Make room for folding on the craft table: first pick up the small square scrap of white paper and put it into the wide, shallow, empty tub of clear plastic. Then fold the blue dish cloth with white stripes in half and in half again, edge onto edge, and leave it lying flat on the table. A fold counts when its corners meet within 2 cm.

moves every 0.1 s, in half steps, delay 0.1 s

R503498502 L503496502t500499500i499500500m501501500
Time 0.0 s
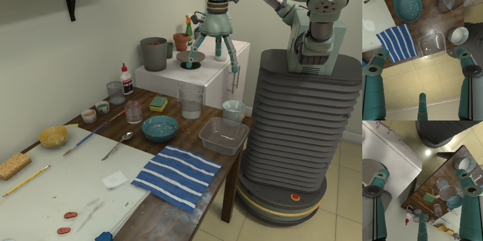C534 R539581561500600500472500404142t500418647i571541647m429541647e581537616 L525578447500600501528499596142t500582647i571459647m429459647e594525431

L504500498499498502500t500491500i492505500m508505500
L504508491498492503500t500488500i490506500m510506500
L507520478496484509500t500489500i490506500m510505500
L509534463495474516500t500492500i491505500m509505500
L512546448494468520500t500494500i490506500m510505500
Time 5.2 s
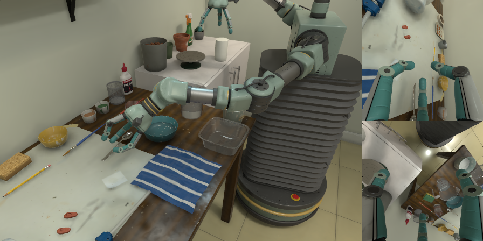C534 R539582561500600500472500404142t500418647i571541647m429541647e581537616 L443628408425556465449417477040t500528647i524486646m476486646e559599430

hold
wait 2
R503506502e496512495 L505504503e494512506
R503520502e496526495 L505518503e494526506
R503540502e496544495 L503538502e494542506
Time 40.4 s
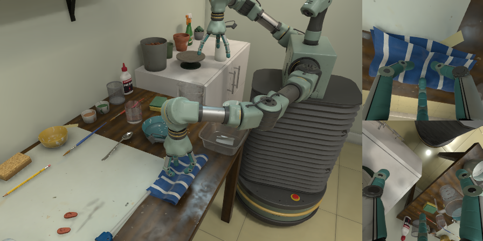C534 R539610561500600500472500404142t500418647i571541647m429541647e581566616 L495663411500600500482500598040t500528647i524486647m476486647e565612423

L504524500
L503520502500512500500
hold
hold
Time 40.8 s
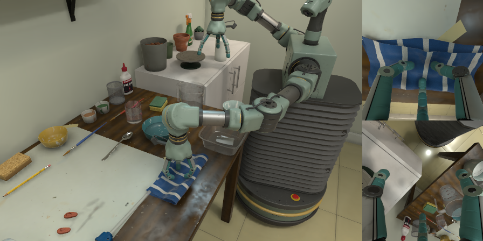C534 R539610561500600500472500404142t500418647i571541647m429541647e581566616 L495666411500600500492500600040t500528647i524486647m476486647e566613422

Lm499500500
hold
Li500501500
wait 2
L502494501
L503486502t500497500i497503500m503502500
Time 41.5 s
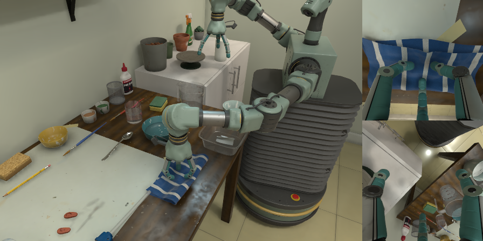C534 R539610561500600500472500404142t500418647i571541647m429541647e581566616 L495666411500600500492500600040t500528646i524486646m476486646e565613423

L507476514t500496500m504503500
L513470532t500496500i496502500
L518472557t500498499i497501499m503502499
L523482574t500498499i497501499m503501499
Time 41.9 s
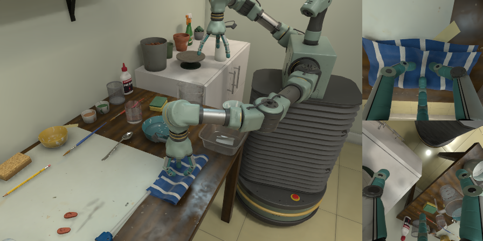C534 R539610561500600500472500404142t500418647i571541647m429541647e581566616 L496663415500600500492500600031t500523646i521488646m480488646e567612421

L524490582t500499500i499501500m502501500
L524498582t500499500i499501500m502501500
L519506562
L513516542t500501501i501500501m499499501
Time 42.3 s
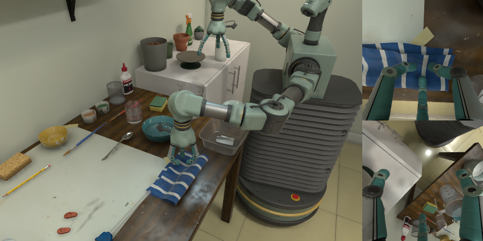C534 R539610561500600500472500404142t500418647i571541647m429541647e581566616 L499663427500600500492500600027t500522646i519489646m482489646e570613419

L509520520i501499501
L503518509
Lm499500500
hold
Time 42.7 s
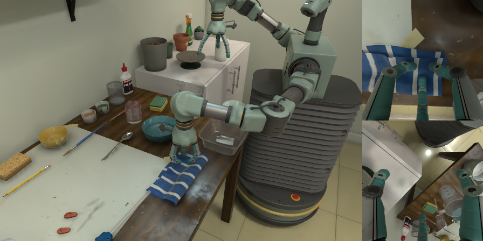C534 R539610561500600500472500404142t500418647i571541647m429541647e581566616 L500666429500600500492500600030t500523647i520488647m480489647e570614419

hold
Lt500495500i496502500m504502500
Li496503500m504503500
Lt500494500i495503500m505503500
Lt500494500i495503500m505503500
